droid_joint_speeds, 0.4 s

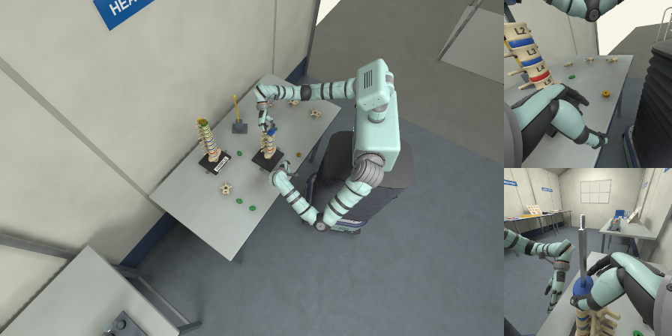R joints 73 22 -22 72 131 -111 38, 518 23 986, -62 31 -72, 43 90 3, 27, tips 13 12 104, 13 65 105, 6 38 53. L joints 31 39 -20 108 119 -100 19, 387 117 794, -52 -25 -82, -42 91 -1, 41, tips 13 -3 104, 13 -76 106, 5 -36 62. Torso joints 179. Base. Camera 426 785 2056, 12 -45 -89, -98 -19 -4

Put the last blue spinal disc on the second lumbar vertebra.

[-0.11, -0.04, -0.01, -0.02, -0.10, 0.05, -0.14, 0.86, 0.000, 0.000, 0.000, 0.000, 0.000, 0.000, 0.000, 0.000, 0.000, 0.00, 0.00, 0.00, 0.00, 0.00, 0.00, 0.00, 0.50, 0.000, 0.000, 0.000, 0.000, 0.000, 0.000, 0.000, 0.000, 0.000, 0.000, 0.000, 0.000, 0.000]
